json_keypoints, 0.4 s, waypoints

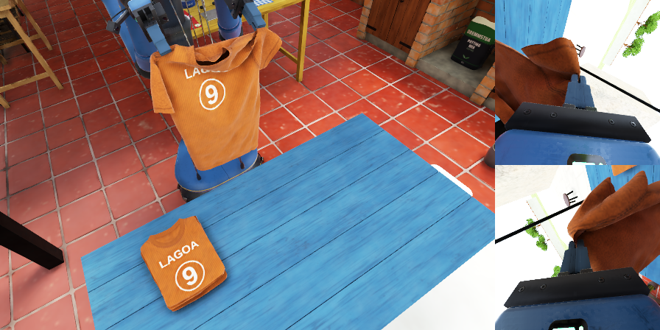R 560 -199 1325, 90 0 -44, -43 17 -88, 3. L 559 69 1305, 90 0 -44, 43 18 89, 2. Base. Camera 1223 -328 1676, -56 26 -79, 51 86 -7
{"right": {"points": [452.4, -198.4, 1377.7, 565.2, -200.7, 1335.3, 555.2, -196.7, 1314.6]}, "left": {"points": [451.4, 69.0, 1357.1, 564.2, 71.0, 1314.6, 554.5, 67.0, 1294.8]}, "base": [0.0, 0.0, 0.000]}

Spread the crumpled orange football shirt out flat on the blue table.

{"right": {"points": [451.4, -198.7, 1377.9, 563.7, -200.7, 1334.5, 554.9, -197.2, 1316.4]}, "left": {"points": [450.6, 68.8, 1357.3, 563.3, 70.8, 1314.7, 554.0, 67.0, 1295.4]}, "base": [-0.8, -0.4, 0.000]}
